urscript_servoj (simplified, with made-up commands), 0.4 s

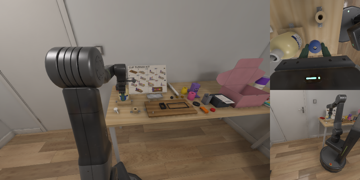R joints 31 23 78 0 79 -91, 428 -299 906, 0 0 -100, -87 50 0, 42. Torso joints 253. Head -34 31. Camera -95 -52 1319, 71 -48 -51, -57 -82 0
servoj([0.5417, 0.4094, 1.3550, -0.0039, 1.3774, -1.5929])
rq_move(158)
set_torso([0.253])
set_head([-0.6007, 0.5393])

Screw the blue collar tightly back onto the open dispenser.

servoj([0.5402, 0.4055, 1.2122, -0.0036, 1.5244, -1.9052])
rq_move(181)
